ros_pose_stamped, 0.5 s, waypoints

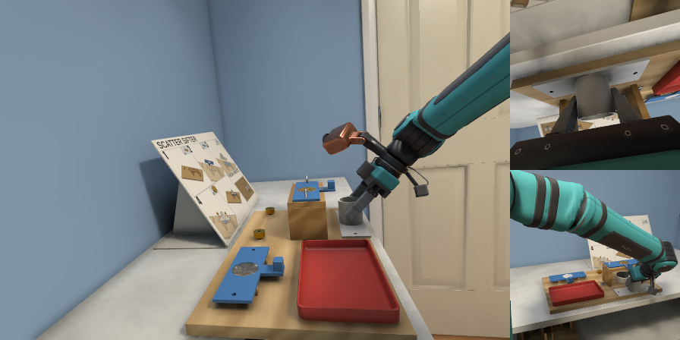R 654 -61 56, 40 55 -73, -80 60 1, 53. Camera 162 400 279, 90 -41 -16, -43 -90 -10
pose: {position: {x: 0.6535, y: -0.0608, z: 0.0556}, orientation: {x: -0.416, y: 0.832, z: 0.166, w: 0.326}}
gripper: {position: 0.0531}

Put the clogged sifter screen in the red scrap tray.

pose: {position: {x: 0.6527, y: -0.0626, z: 0.0636}, orientation: {x: -0.417, y: 0.831, z: 0.164, w: 0.330}}
gripper: {position: 0.0741}
